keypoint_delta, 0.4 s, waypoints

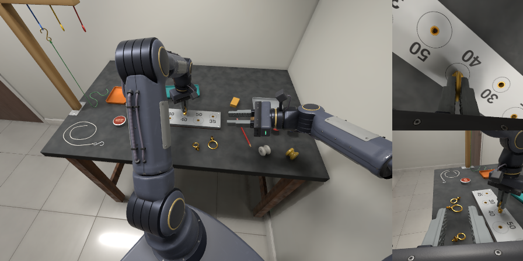R 118 435 398, -94 25 23, 23 -4 97, 30. L -56 593 605, 0 100 1, -88 0 -48, 6. Camera 650, 0 78 62, 100 0 0

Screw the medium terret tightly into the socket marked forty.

R499501499500499501500499501 L500501498505499520495499476
